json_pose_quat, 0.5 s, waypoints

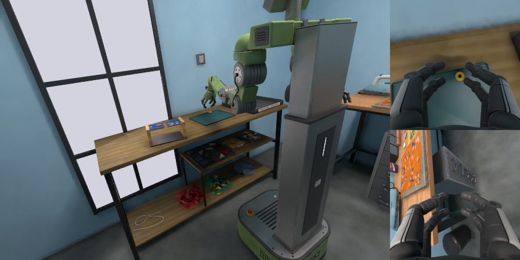R 54 -692 852, -52 -46 -72, 8 81 -58, 22, tips 18 -19 147, 18 19 146, -18 19 146, -18 -19 146. L 740 16 882, 56 -9 -83, -18 -98 -1, 38, tips 18 27 147, 18 -27 147, -18 -27 147, -18 27 147. Base. Camera -543 818 1290, 82 -42 -38, -49 -86 -11
{"right": {"position": [0.054, -0.692, 0.852], "rotation": [0.245, -0.121, -0.919, 0.284], "gripper": 0.022, "thumb": [0.018, -0.019, 0.147], "index": [0.018, 0.019, 0.146], "middle": [-0.018, 0.019, 0.146], "ring": [-0.018, -0.019, 0.146]}, "left": {"position": [0.740, 0.016, 0.882], "rotation": [0.024, 0.952, -0.085, 0.295], "gripper": 0.038, "thumb": [0.018, 0.027, 0.147], "index": [0.018, -0.027, 0.147], "middle": [-0.018, -0.027, 0.147], "ring": [-0.018, 0.027, 0.147]}, "base": [0.000, 0.000, 0.000]}

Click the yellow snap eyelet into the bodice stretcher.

{"right": {"index": [0.018, 0.019, 0.147], "middle": [-0.018, 0.019, 0.147], "ring": [-0.018, -0.019, 0.147]}, "left": {"position": [0.748, -0.003, 0.874], "rotation": [0.025, 0.951, -0.085, 0.297], "middle": [-0.018, -0.028, 0.147], "ring": [-0.018, 0.026, 0.147]}}
